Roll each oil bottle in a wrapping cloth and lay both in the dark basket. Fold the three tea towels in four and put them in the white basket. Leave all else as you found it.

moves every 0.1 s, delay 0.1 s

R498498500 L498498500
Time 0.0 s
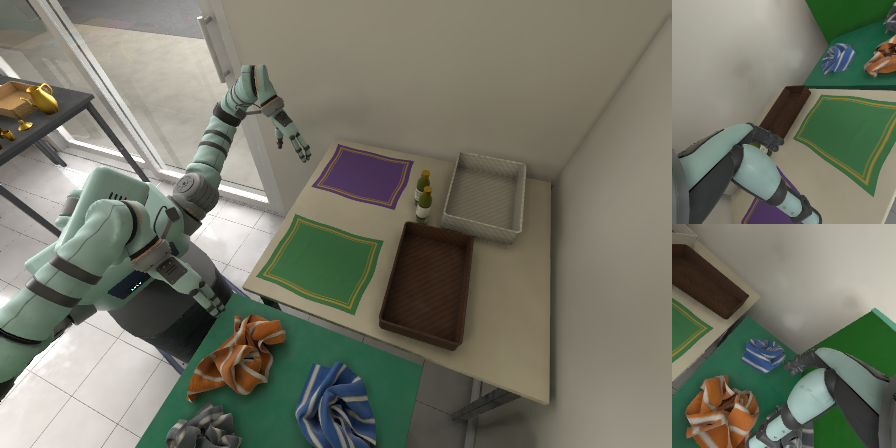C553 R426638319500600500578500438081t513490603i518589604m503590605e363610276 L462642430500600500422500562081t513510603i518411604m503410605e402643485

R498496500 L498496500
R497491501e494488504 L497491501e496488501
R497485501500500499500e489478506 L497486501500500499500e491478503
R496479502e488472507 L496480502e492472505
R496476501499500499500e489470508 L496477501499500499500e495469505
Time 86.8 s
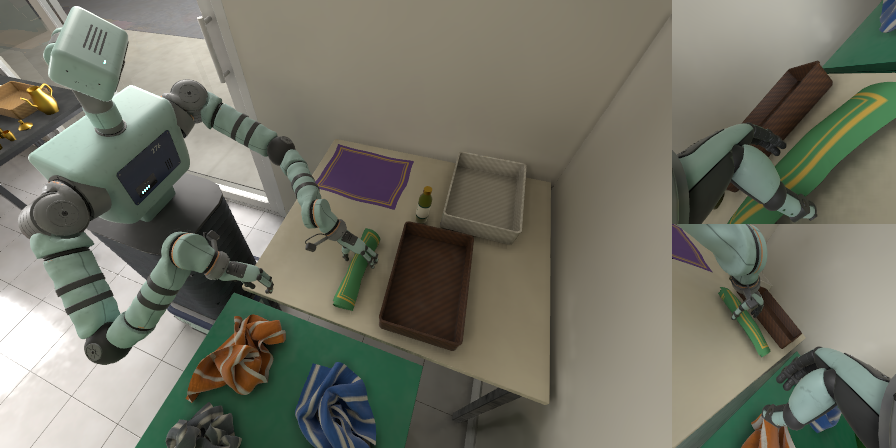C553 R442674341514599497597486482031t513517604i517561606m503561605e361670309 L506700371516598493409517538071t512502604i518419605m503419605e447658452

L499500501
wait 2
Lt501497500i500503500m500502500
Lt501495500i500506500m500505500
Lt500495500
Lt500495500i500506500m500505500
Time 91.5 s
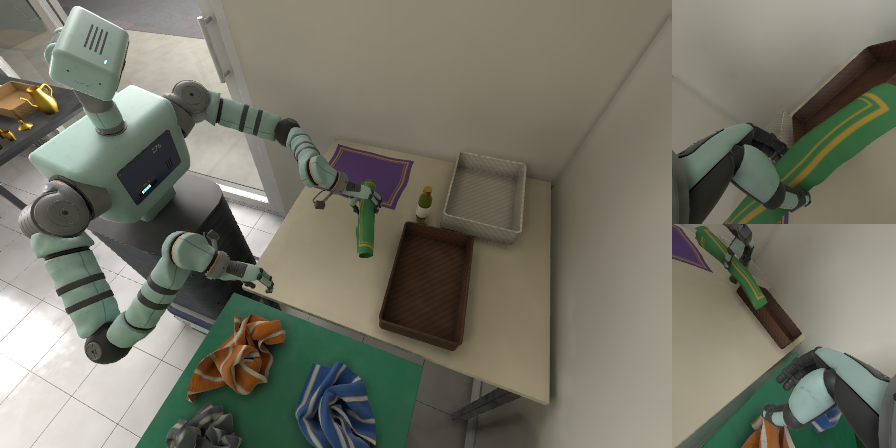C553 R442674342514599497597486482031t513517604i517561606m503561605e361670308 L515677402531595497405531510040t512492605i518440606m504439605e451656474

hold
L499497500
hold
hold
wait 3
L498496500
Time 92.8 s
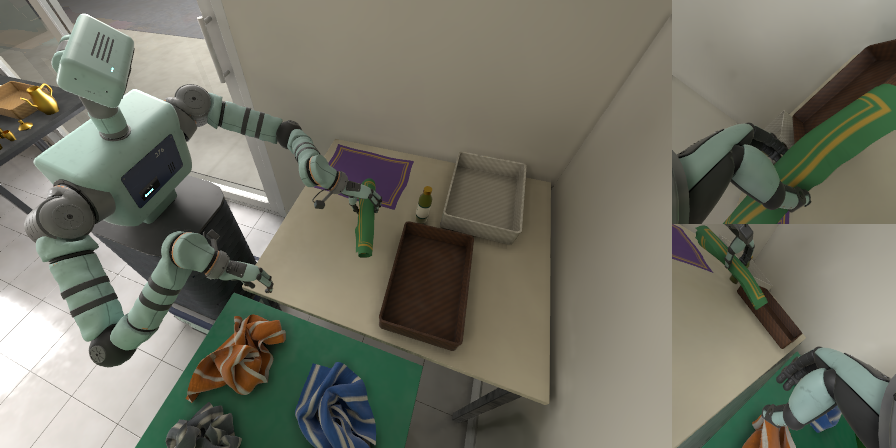C553 R442674342514599497597486482031t513517604i517561606m503561605e363672307 L515677401530595497405531510040t512492605i518440606m504439605e452659474

R498497500e517509491 Le510518496
Re517507491 L498496501500500499500e510518496
Re516505491 Le510517496
R499498501e514504492 L499497500e509513495
R499499501e510503494 L499499500e506510495
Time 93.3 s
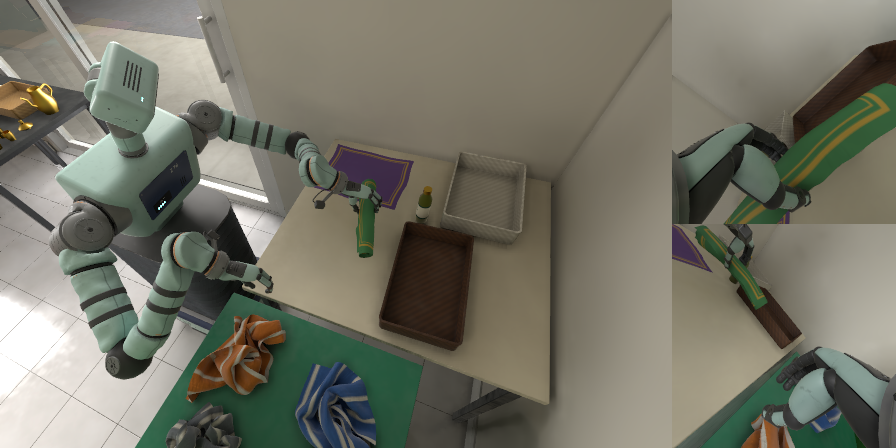C553 R442674342514599497597486482031t513517604i517561606m503561605e371676302 L515677401531595497406531511040t512492605i518440606m504439605e457669472

R499499500e506502498 Le503506497
hold
hold
hold
L499499500
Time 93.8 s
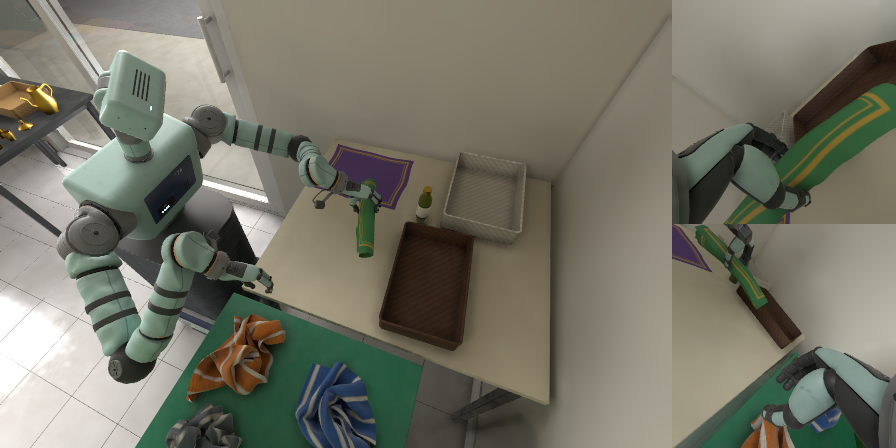C553 R442674341514599497597486482031t513517604i517561606m503561605e374676300 L515677401531595497406531510040t512492605i518440606m504439605e459672471

hold
hold
R499498501
hold
hold
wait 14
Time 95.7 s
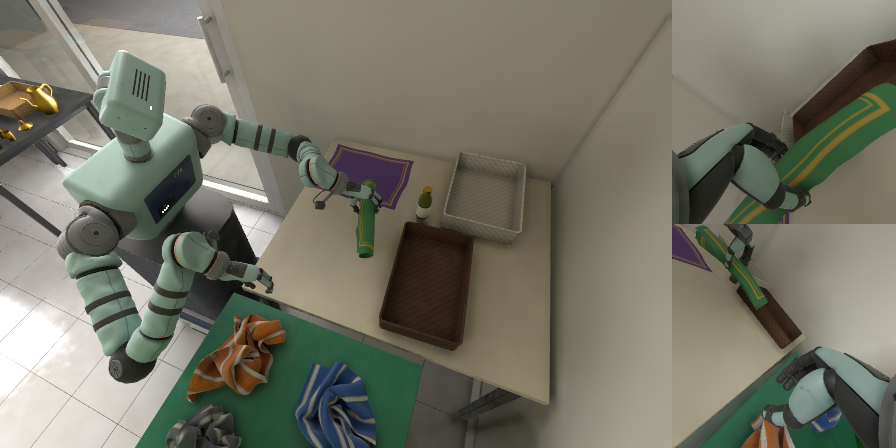C553 R442674341514599497597486482031t513517604i517561606m503561605e374676300 L515677401531595497406531511040t512492605i518440606m504439605e459672471

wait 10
B501501498
B502502496
B504503495
B505504493
B505504492
B506505491
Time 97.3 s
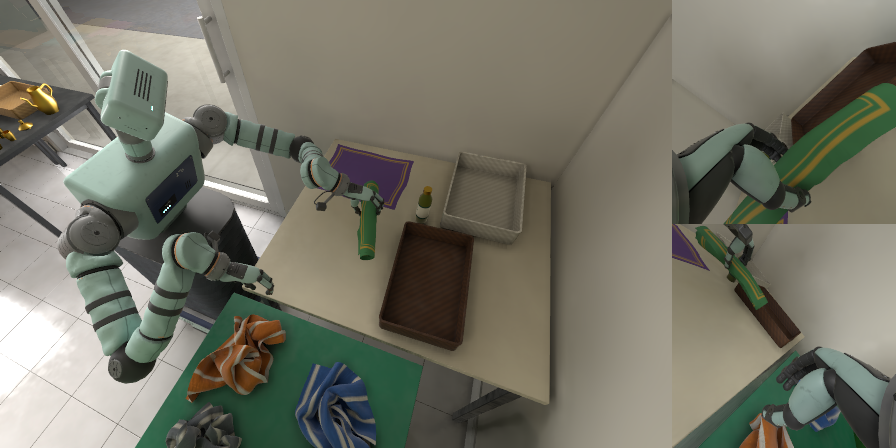C553 R443674340514599497597486480031t513517604i517561606m503561605e374676300 L516677399531595496406531512040t512492605i518440606m504439605e462672470

B507506490
B507506489
B507506489
B508506488
B508507487
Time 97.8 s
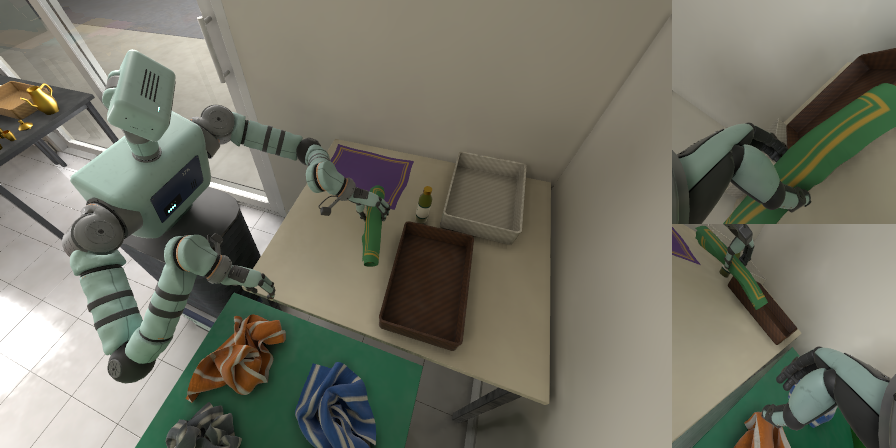C553 R444674338513599497596486477031t513517604i517561606m503561605e374676300 L520677394531595495406531516040t512492605i518440606m504439605e468672467

B508507488
B507506489
B507506489
B507506489
B506505490
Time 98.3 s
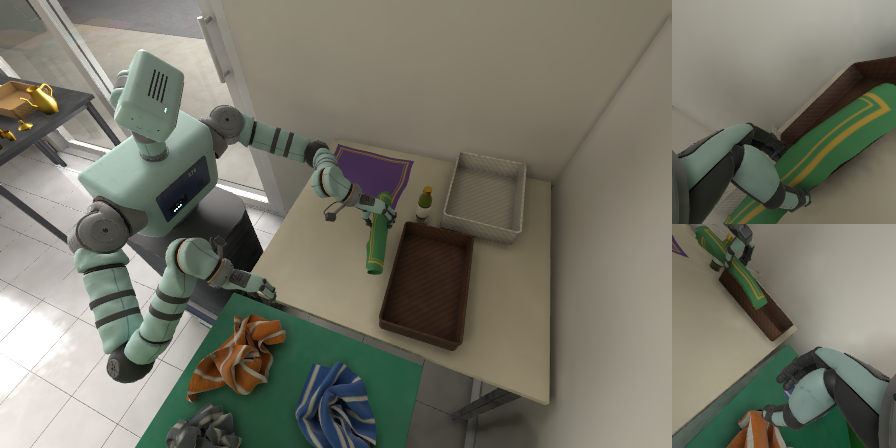C553 R445674335513599496595486472031t513517604i517561606m503561605e373676300 L523677387530595494407531520040t512492605i518440606m504439605e475672462

B505505492
B505504493
B504503494
B503502495
hold
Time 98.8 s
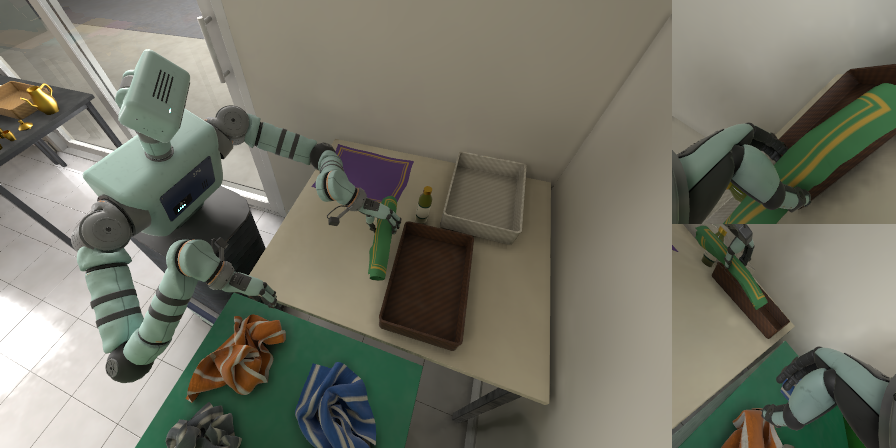C553 R446674332513599495594486469031t513517604i517561606m503561605e373676300 L526677382530595493408531523040t512492605i518440606m504439605e479672459

hold
B501501499
B502502497
B503503495
B504504494
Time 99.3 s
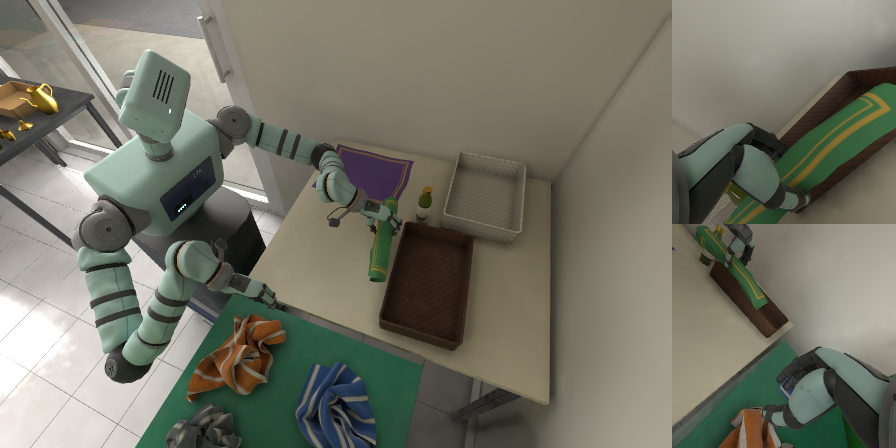C553 R446674332513599495594486469031t513517604i517561606m503561605e372676300 L526677381530595493408531524040t512492605i518440606m504439605e481672458

B505504492
B506505491
B507506490
B507506489
B507506488
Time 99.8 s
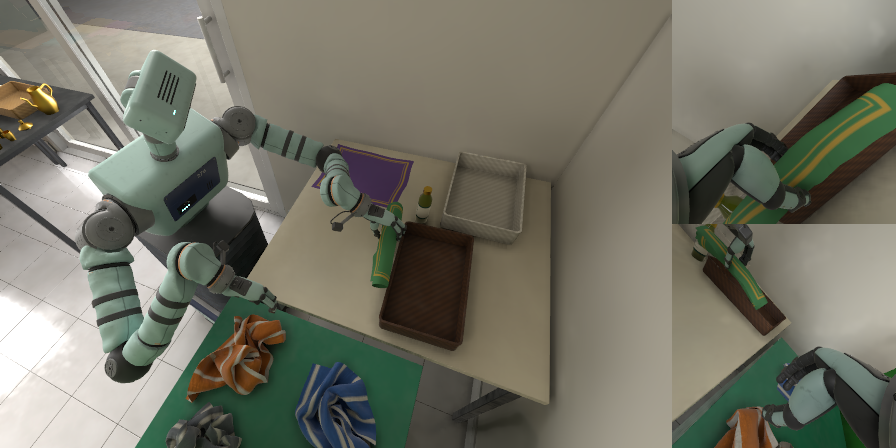C553 R446674330513599495593486466031t513517604i517561606m503561605e372676300 L528677376530595492409531526040t512492605i518440606m504439605e485672455

B508506488
B508506488
B507506489
L499498501 B507506490
B506505491
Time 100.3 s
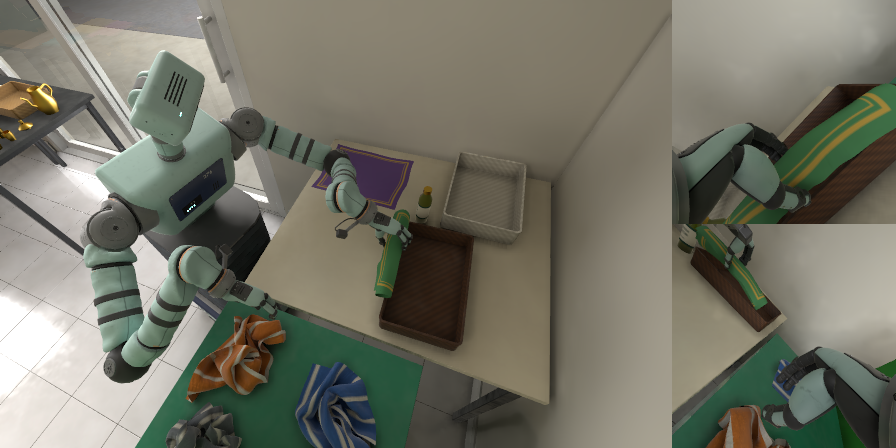C553 R447675326513599494591486461031t513517604i517561606m503561605e372676300 L531677369529595490410531531040t512492605i518440606m504439605e492672449

B505504492
B504504494
B503503495
hold
hold
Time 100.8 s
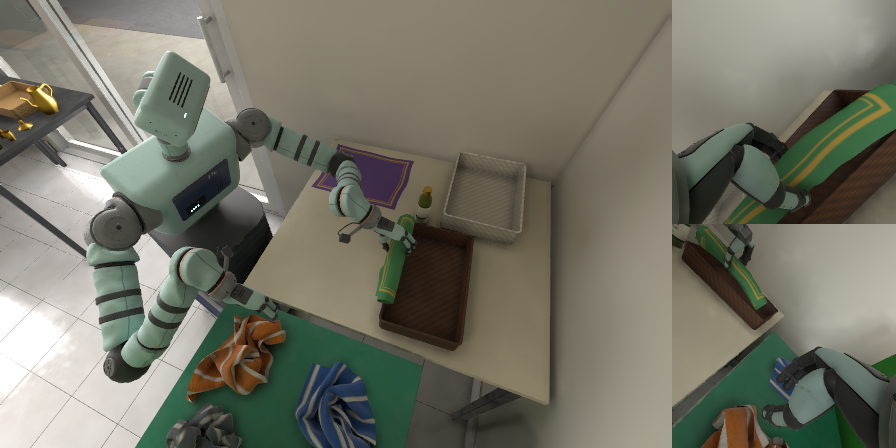C553 R448674324513599494590486459031t513517604i517561606m503561605e371676301 L533677365529595489411531533040t512492605i518440606m504439605e495672446

hold
hold
hold
L516498495499500499500
L532499489499500498500
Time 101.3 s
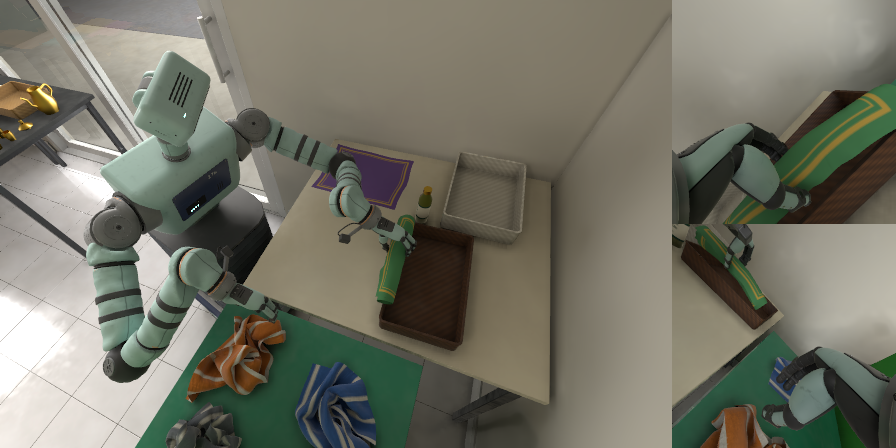C553 R448674324513599494590486459031t513517604i517561606m503561605e371676301 L533677365529595489411531533040t512492605i518440606m504439605e496672446

L536500487499500497500
L533501488499500497500
L528501490498500496500
L524502492498500496500
L521506493
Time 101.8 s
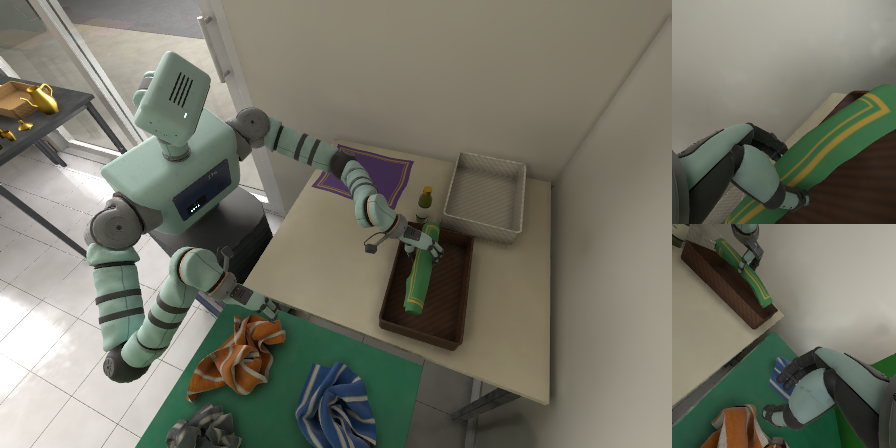C553 R448674324513599494590486459031t513517604i517561606m503561605e371676301 L550679358534593488412536532040t512492605i518440606m504439605e497666441

L518510494
L516515494
L514518494
L510519497
L506518498e497500493
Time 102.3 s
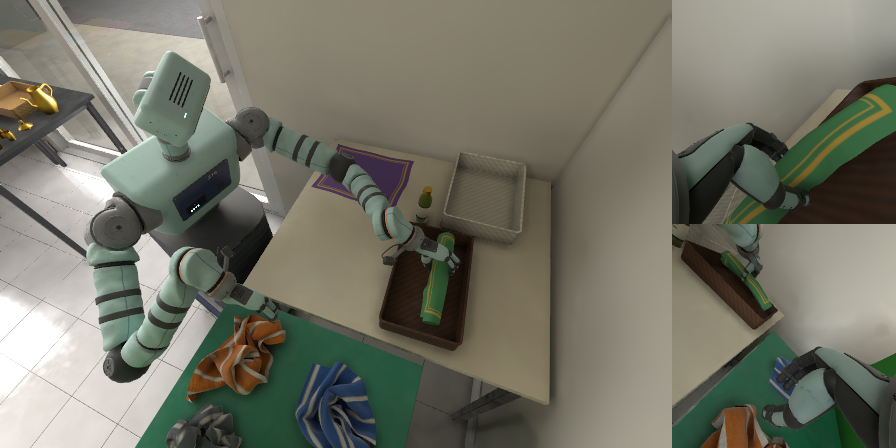C553 R448674324513599494590486459031t513517604i517561606m503561605e371676301 L561687353535593487413537532040t512492605i518440606m504440605e496665435

L502514500
L500511501
L499510501
L498509501
L498508501
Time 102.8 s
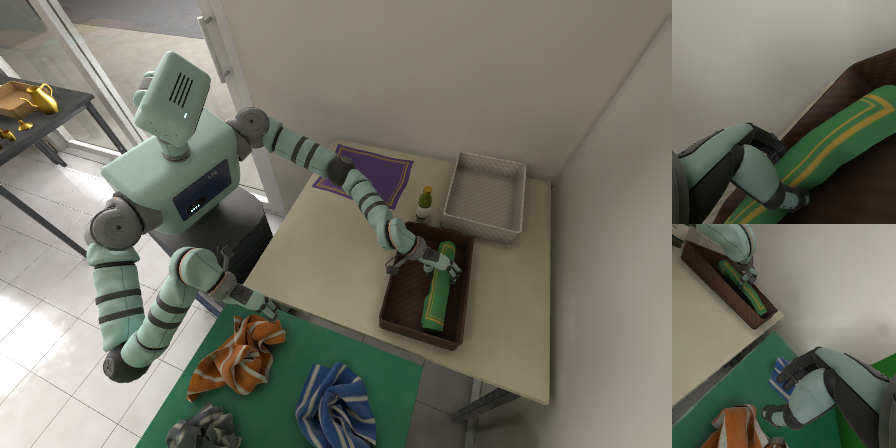C553 R448674324513599494590486459031t513517604i517561606m503561605e371676300 L563696353535593487413538532040t512492605i518440606m504440605e494666434

L499506501
L499502501
hold
hold
hold
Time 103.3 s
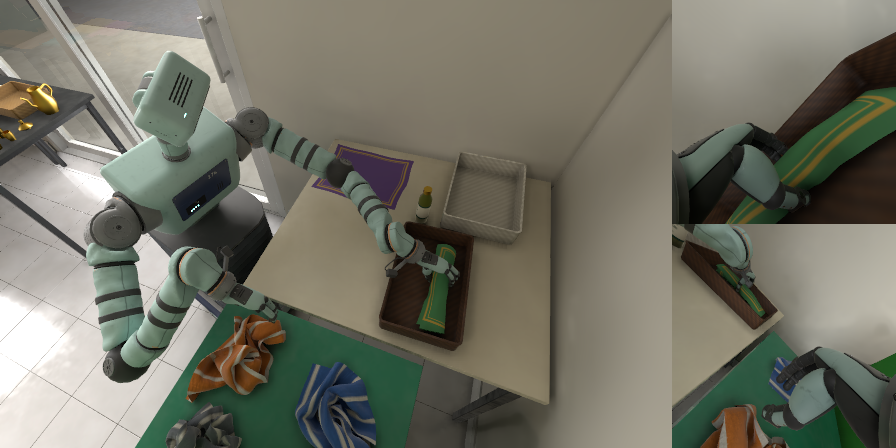C553 R447674324513599494590486459031t513517604i517561606m503561605e371676301 L563699353535593487413538532040t512492605i518440606m504439605e494668434

hold
Lt502478496i499513496m500506498
L499497501t501489499i499502499m500498500
Lt500501500i499489500m500488500
Lt500506500i500485500m500485500
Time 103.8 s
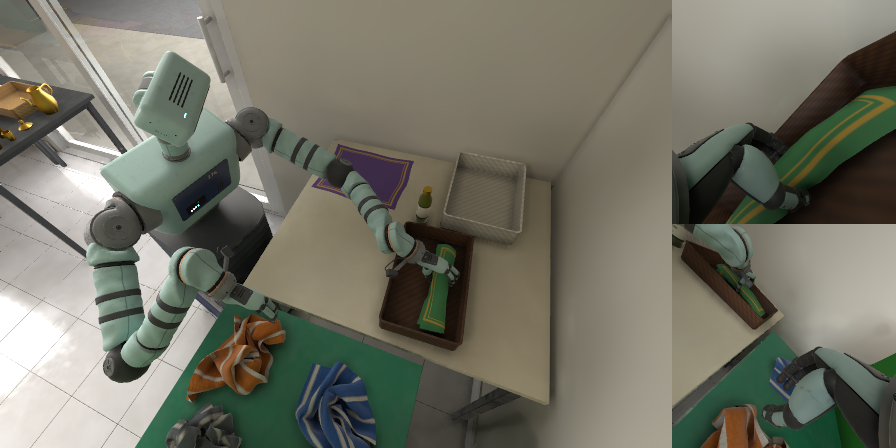C553 R448674324513599494590486459031t513517604i517561606m503561605e371676301 L563699353535593487413538532040t512491605i518439606m504439605e494668434

Lt500509500i500484499m500487500
Lt500506500i500492500
Li500498500m500498500
Li500501500
L499497501
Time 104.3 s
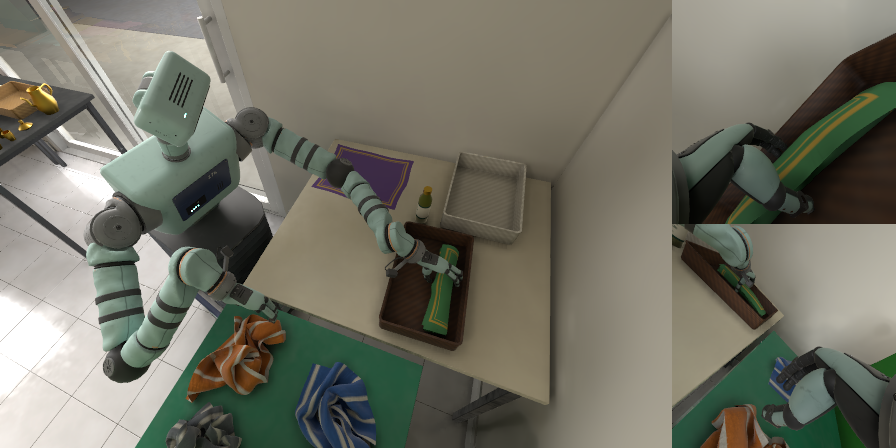C553 R448674324513599494590486459031t513517604i517561606m503561605e371676301 L563699353535593487413538532063t512498605i518423606m504423606e494667434

hold
L498494502
L497491502
L497486502
L496482502
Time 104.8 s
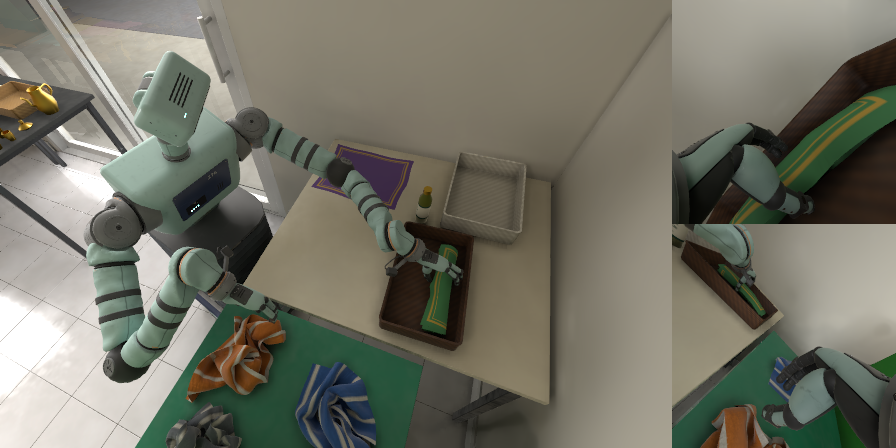C553 R448674324513599494590486459031t513517604i517561606m503561605e371676301 L563697353535593487413538532062t512498605i518424605m504423606e494667434

L495479503
L495479503
L497485502
hold
hold
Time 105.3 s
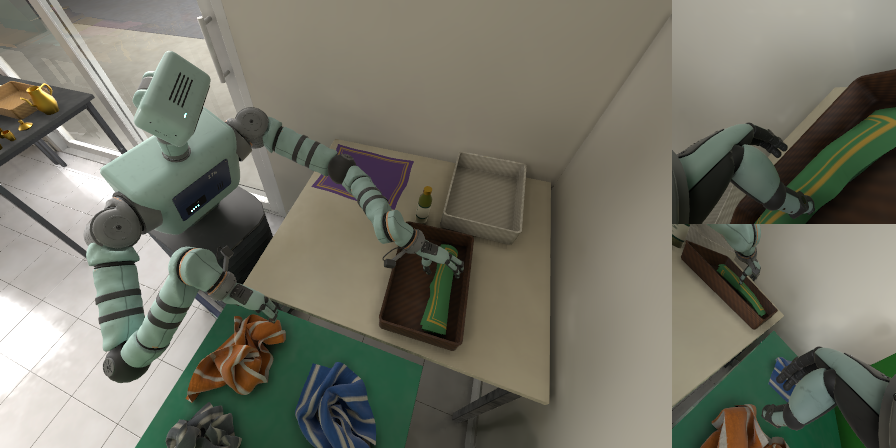C553 R448674324513599494590486459031t513517604i517561606m503561605e371676301 L561688354535593487413538532062t512498605i518424605m504423606e495665436

hold
hold
hold
R499495501e496489496 L498494501
R498486502e487463488 L498484501499500499500e490496492
R498477502499500499500e482444488 L498474501e482491487
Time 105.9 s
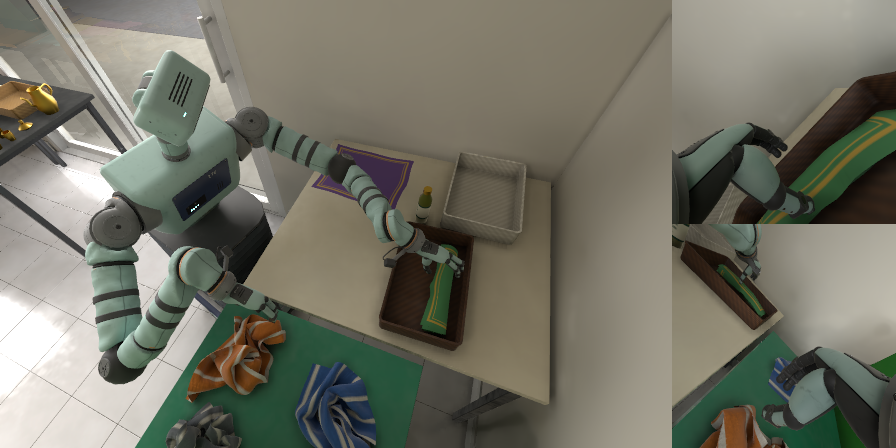C553 R448673324513599494590486459031t513517604i517561606m503561605e371674299 L561687353536593487413538532062t512498605i518424605m504423606e495665436

R497471502e483442493 L497471502e479483485
R498471502e487447498 L498472502e480478484
R500477501e490459501 L499479501e482476486
R501482500e491469504 L500484501e484474488
R501485500e492471504 L500487501e484472487
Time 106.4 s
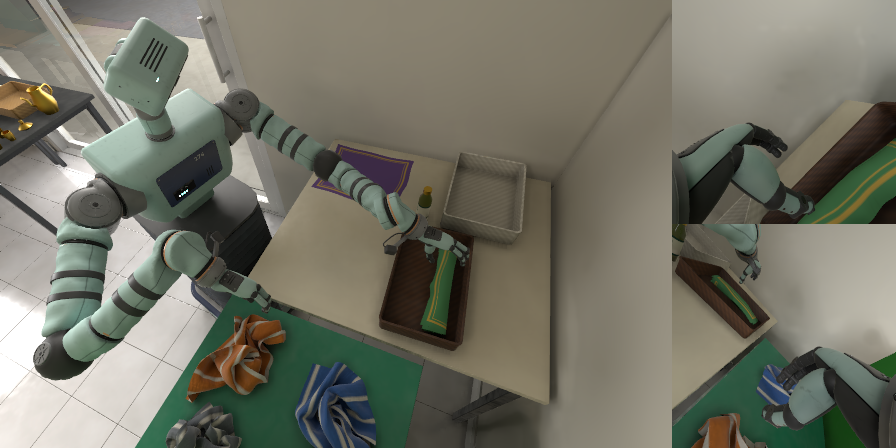C553 R447660325513599493590485459031t513517604i517561606m503561605e363644296 L561673354536592486413538532062t512498605i518424605m504423606e486656430

R500490500501500501500e492475504 L499492500501500500500e484473487
R499497500e496487502 L498499501e489485489
Re499497500 L499502501500500501500e495497493
Le500500496
hold
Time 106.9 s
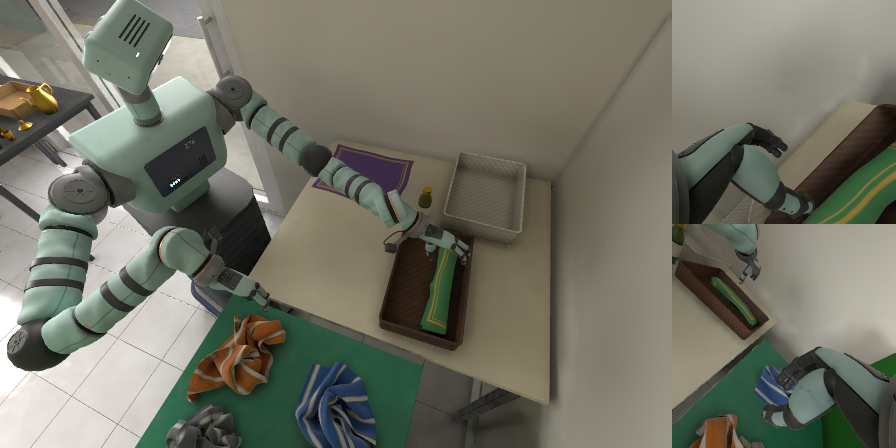C553 R447657324512599494590486459031t513517604i517561606m503561605e359634297 L561671353535593487413537532062t512498605i518424605m504423606e479647425

hold
L481491516501501501500t500505500i500495500m500495500
R499497502 L464488529501501504500t500510500i500490500m500490500
L460489535501501505500t500511499m500488500
L462491536502501505500i500493499
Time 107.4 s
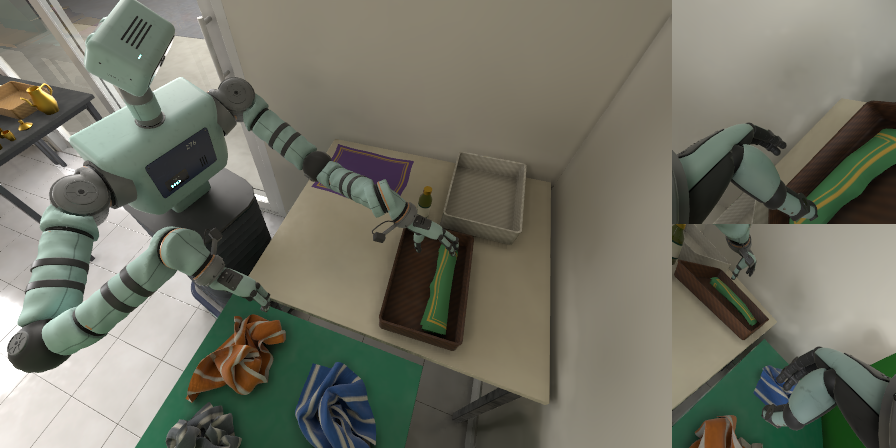C553 R447657324513599494590486459031t513517604i517561606m503561605e359634297 L551669361531594487412534534076t512505604i518416606m504416606e477657431

L464494536503501506500
L466495536503502506500i500498499e485523514
L468496536503502506500t500501500e485520513
L470498536503501506500e484518509
L472499537502501505500e485518510
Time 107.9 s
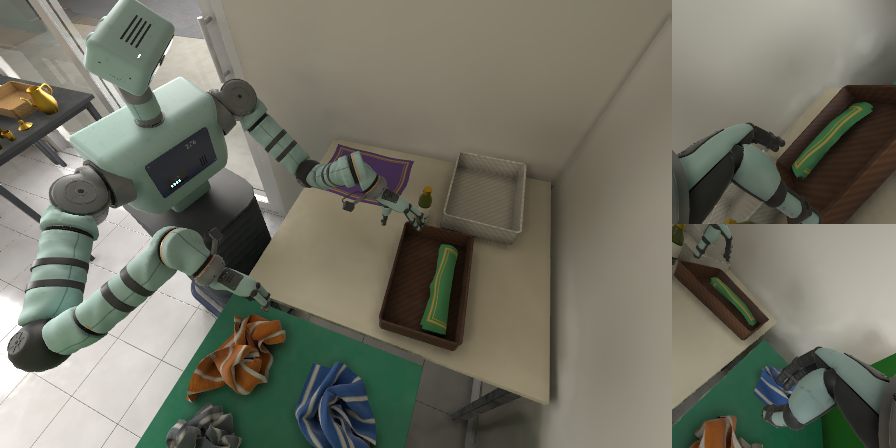C553 R448657324512599494590486459031t513517604i517561606m503561605e359634297 L533667381522597490410524538081t512510603i518414605m504411606e469673441

L474500537502501504500e490515519
L475503538503502504500e490514521
L477505540502502504500e485515517
L478508541502502504500e482516515
L479509541502501504500e482515519
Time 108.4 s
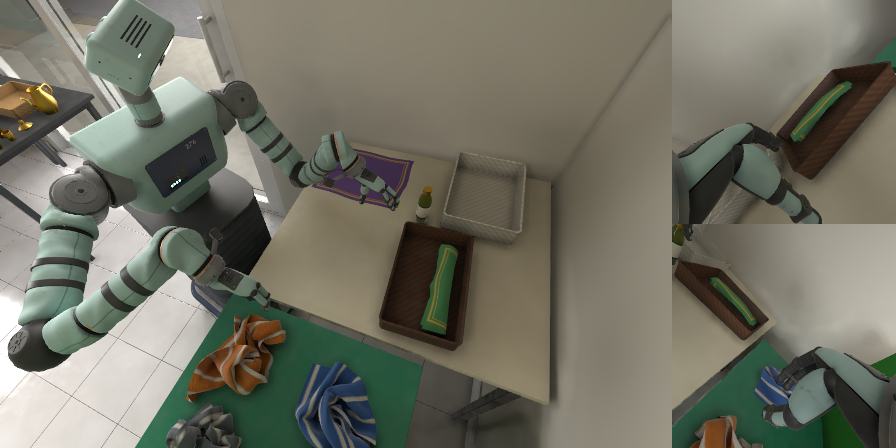C553 R448657324512599494590486459031t513517604i517561606m503561605e359634297 L520669402515599493410517541081t512511603i518415605m504411606e460683450

L481511542502501504500e487512532
L482514544502502504500e487511537
L484516545502502504500e482511534
L486517545502501504500
L488519546502501504500
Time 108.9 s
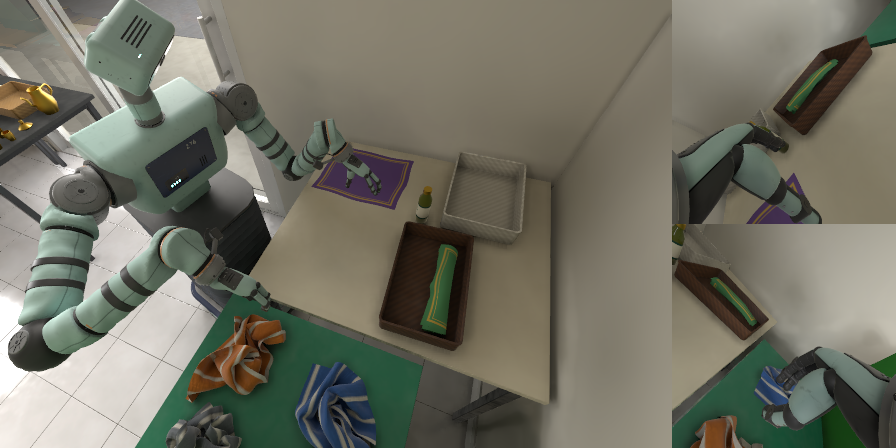C553 R448657324512599494590486459031t513517604i517561606m503561605e359634297 L510677425509600495411510544081t512511603i518415605m504411606e451690467

L489521547502502504500
L491523547502502503500
L493522544502501503500
L496513527
L498504509501500501500
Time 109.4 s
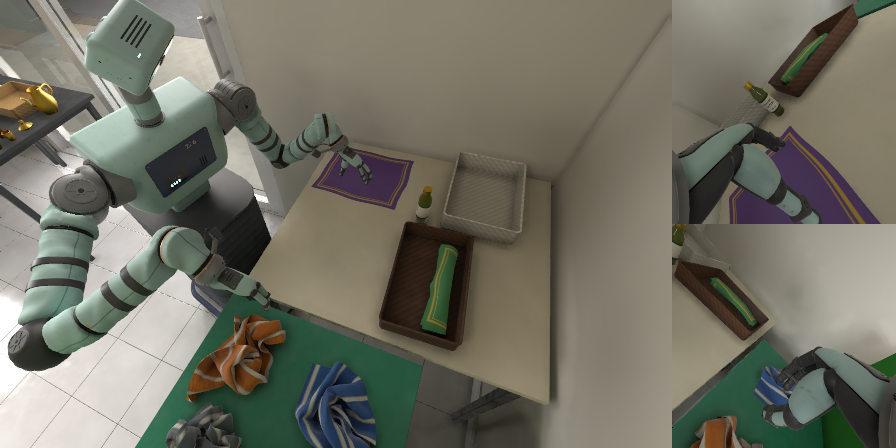C553 R448657324512599494590486459031t513517604i517561606m503561605e359634297 L506689449503600498411503546081t512511603i518415605m504411606e436693487

hold
hold
hold
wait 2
L500499500
hold
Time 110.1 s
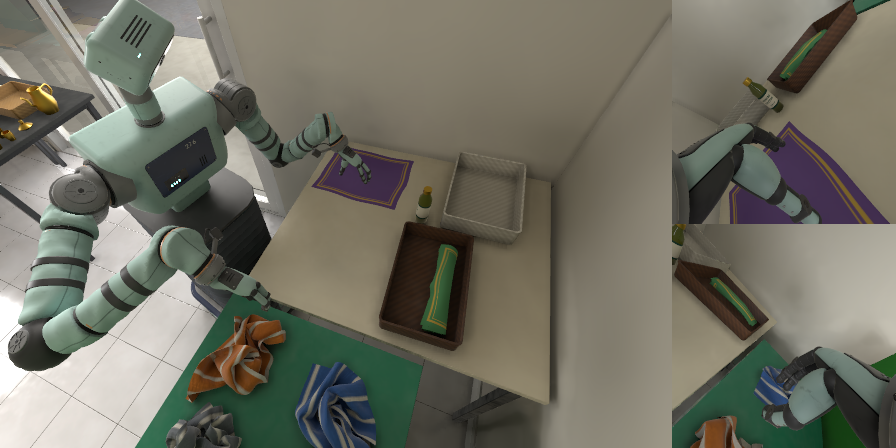C553 R448657324512599494590486459031t513517604i517561606m503561605e360634297 L506690450502600499411502546081t512511603i518415605m504411606e435692489

L499499500
hold
hold
Le503496510
Le508487531
Le512478545
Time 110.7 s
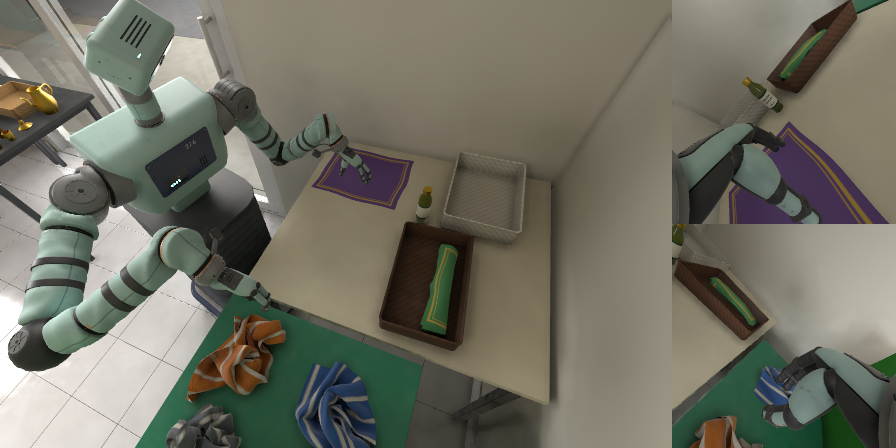C553 R448657324512599494590486459031t513517604i517561606m503561605e360634297 L506690450502600499411502546081t512511603i518415605m504411606e435692491

L500498501e514472547
Le515468544
L499498500e516464541
Le517461537
Le518458532
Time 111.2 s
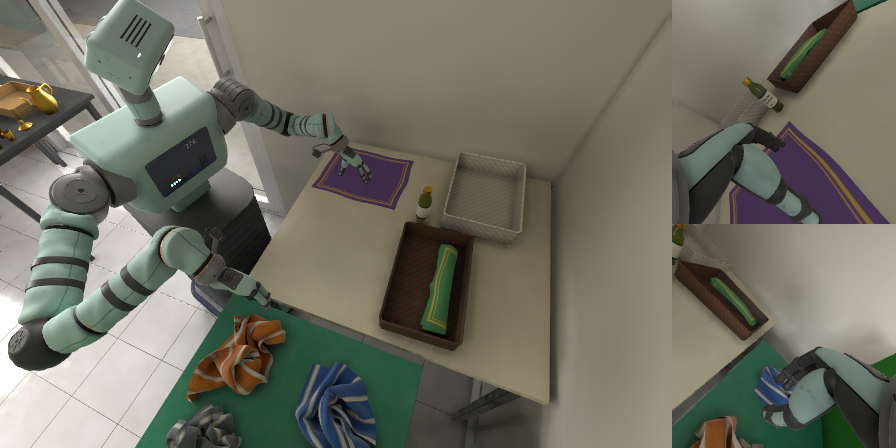C553 R448657324512599494590486459031t513517604i517561606m503561605e360634297 L506690450502600500411502546081t512511603i518415605m504411606e443676515

Le513467522
hold
hold
hold
L499508500
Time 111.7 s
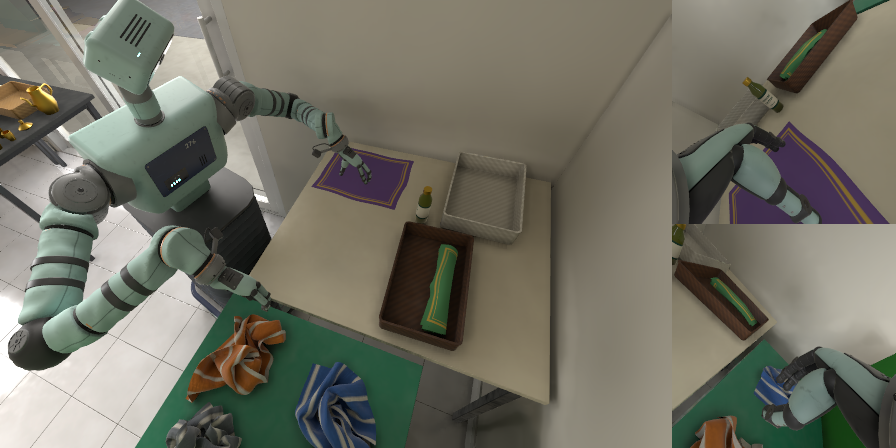C553 R448657324512599494590486459031t513517604i517561606m503561605e359634297 L506690450502600499411502546081t512511603i518415605m504411606e448663524

L499518500
L499520500
L499518499500501500500
L499515500
L499511500
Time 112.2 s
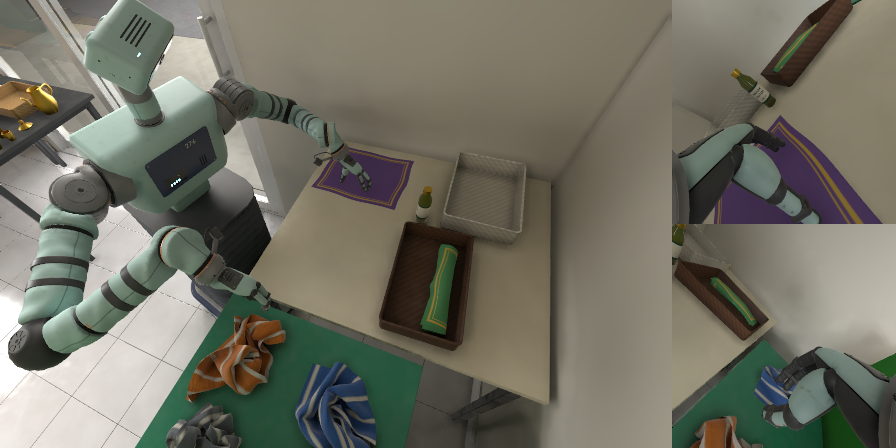C553 R448657324512599494590486459031t513517604i517561606m503561605e360634297 L506699449502600499412502547081t512511603i518415605m504411606e445667523

L499508500
L499506500
L499504500
L499503500
L499502500
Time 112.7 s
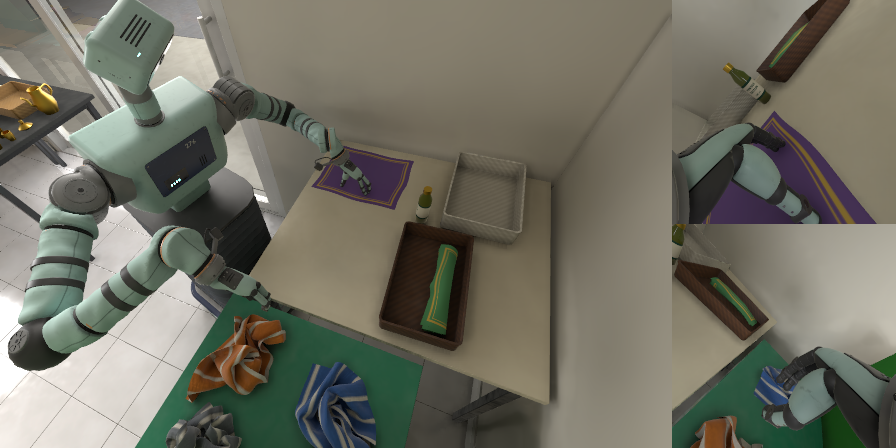C553 R448657324512599494590486459031t513517604i517561606m503561605e360634297 L506704449502600499412502547081t512511603i518415605m504411606e443669522

L499501500
hold
L499499501
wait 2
L499499499
L499500498
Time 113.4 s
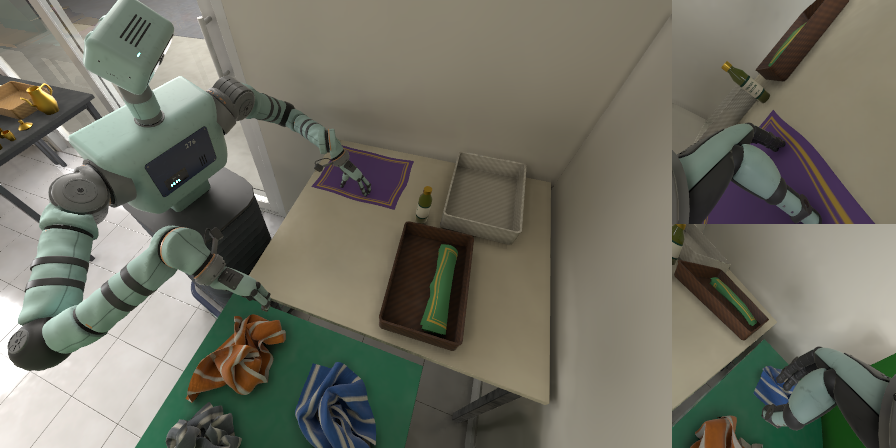C553 R448657324512599494590486459031t513517604i517561606m503561605e360634297 L506705449502600499412502547081t512511603i518415605m504410606e442670522

L498500496t501500500m500500499
L496500494
L495499492
L495499490
L495499489
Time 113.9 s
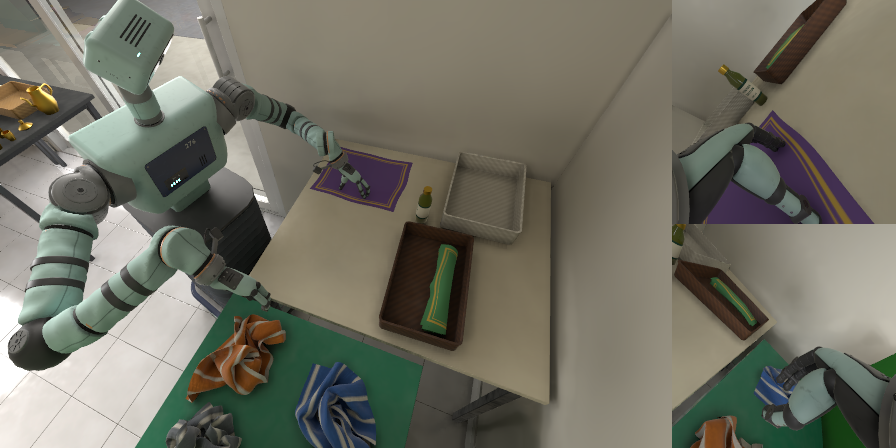C553 R448657324512599494590486459031t513517604i517561606m503561605e360634297 L504705446502600499412502547081t513511603i518415605m503411605e443671520

L494499488i500496499m500500501
L493499486
L493499484t501498501
L492499483
L491499481
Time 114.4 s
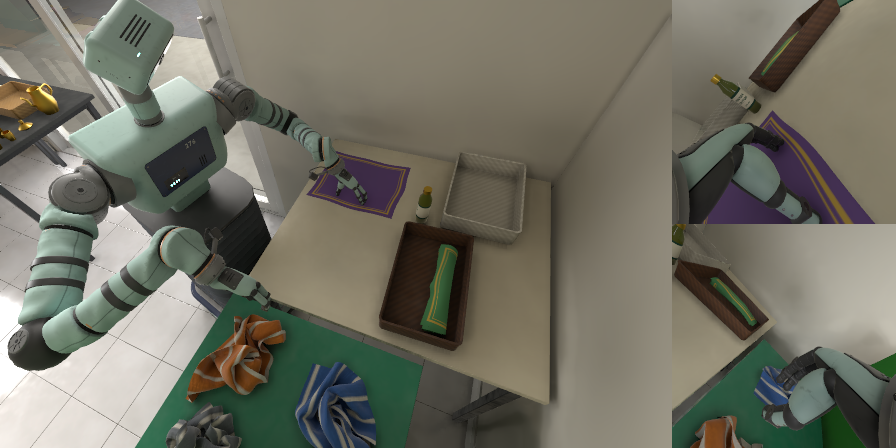C553 R448657324512599494590486459031t513517604i517561606m503561605e360634297 L501705439502600499412502547081t513511603i518411604m503410605e444675515

L490499479
L489499477t501499500
L489499476
L489499476
L489499476
